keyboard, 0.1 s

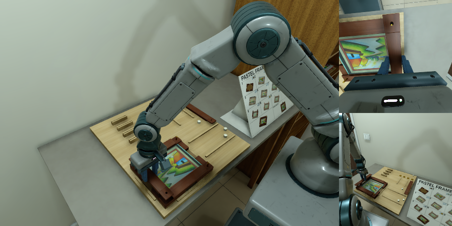R -41 642 451, 0 100 0, -75 0 -66, 33. Base. Camera 731, 3 63 77, 100 -4 0

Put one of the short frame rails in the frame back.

> f3 w1 x33
